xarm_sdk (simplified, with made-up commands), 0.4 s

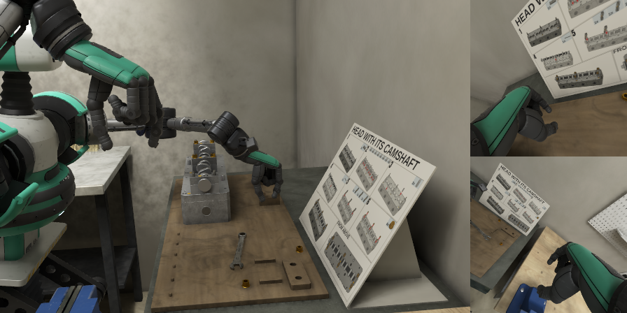R 348 -347 1215, 0 0 -100, 100 1 0, 30, tips 15 16 125, 15 78 126, 6 44 74, -10 40 66, -22 39 59. L 595 125 947, 3 2 -100, -91 -41 -4, 11, tips 15 -29 125, 15 -65 126, 7 -44 74, -10 -40 66, -22 -39 60. Base. Camera 461 -945 1341, 5 97 -26, 100 -6 -5
right.set_servo_cartesian([348.0, -346.6, 1215.3, -180.0, 0.2, 90.4])
right.set_gripper_position(268)
right.move_thumb(14.7, 15.5, 124.6)
right.move_index(15.0, 77.8, 125.7)
right.move_middle(6.2, 43.7, 73.9)
right.move_ring(-9.8, 40.2, 65.8)
right.move_little(-21.5, 39.2, 59.5)
left.set_servo_cartesian([595.4, 124.8, 947.2, -177.7, 0.3, -65.5])
left.set_gripper_position(94)
left.move_thumb(15.4, -28.6, 124.5)
left.move_index(15.0, -64.8, 125.5)
left.move_middle(6.6, -43.6, 73.9)
left.move_ring(-9.9, -40.5, 66.0)
left.move_little(-21.7, -39.3, 59.8)
base.move(0.0, 0.0, 0.0)

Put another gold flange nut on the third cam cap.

right.set_servo_cartesian([347.7, -346.6, 1215.3, -180.0, 0.2, 90.5])
right.set_gripper_position(269)
right.move_thumb(14.7, 15.6, 124.6)
right.move_middle(6.1, 44.0, 74.1)
right.move_ring(-9.8, 40.2, 66.0)
right.move_little(-21.4, 39.3, 59.5)
left.set_servo_cartesian([630.4, 15.0, 926.4, -177.5, -0.1, -66.0])
left.set_gripper_position(96)
left.move_thumb(15.8, -28.6, 124.5)
left.move_index(14.8, -64.7, 125.5)
left.move_middle(6.5, -43.7, 74.1)
left.move_ring(-9.9, -40.7, 65.8)
left.move_little(-21.5, -39.4, 60.0)
base.move(0.0, 0.1, 0.0)
